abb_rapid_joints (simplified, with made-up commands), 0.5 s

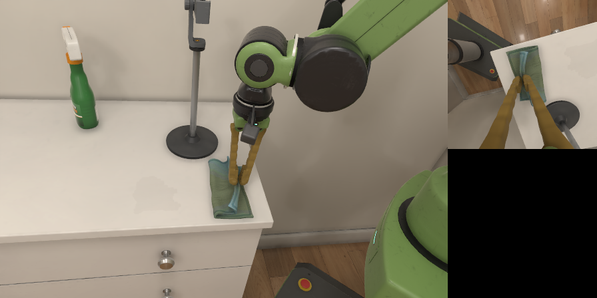R joints -25 8 146 0 89 73, 437 183 47, 1 1 -100, 74 67 1, 2. Torso joints 169. Camera 221 599 491, 41 -66 -63, -80 -60 10
MoveAbsJ [-25.0,8.2,146.1,-0.1,88.7,72.6], v10, fine, tool0;
g_MoveTo 1.6;
Set_torso [169.0];

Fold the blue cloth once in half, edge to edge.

MoveAbsJ [-24.3,10.8,151.4,-0.2,89.0,71.9], v80, fine, tool0;
g_MoveTo 0.0;
